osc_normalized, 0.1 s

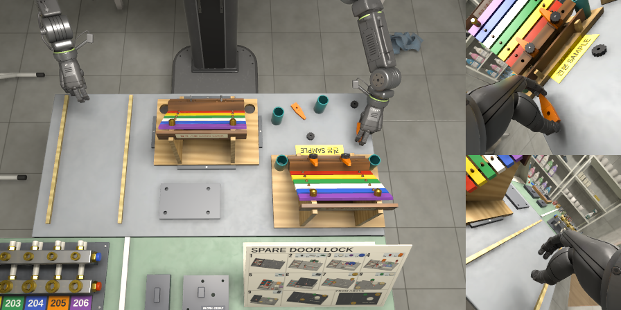R 450 -373 151, 10 0 -100, 98 20 10, 30, tips 13 18 104, 20 61 105, 5 61 106, -8 34 56, -18 33 50. L 532 510 34, 1 1 -100, -98 22 -1, 60, tips 13 -5 105, 20 -73 106, 5 -81 105, -8 -34 47, -18 -34 43. Base. Camera 1049 78 1246, -34 1 -94, 1 100 0

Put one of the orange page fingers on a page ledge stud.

[0.000, 0.000, 0.000, 0.000, 0.000, 0.000, 0.25, 0.000, 0.000, 0.000, 0.000, 0.000, 0.000, 0.000, 0.000, 0.000, 0.000, 0.000, 0.000, 0.000, 0.000, 0.000, -0.016, -0.100, 0.097, 0.006, -0.069, 0.006, -0.12, 0.000, 0.000, 0.000, 0.000, 0.000, 0.000, 0.000, 0.000, 0.000, 0.000, 0.000, 0.000, -0.002, -0.006, 0.000, 0.000, 0.000, 0.000]
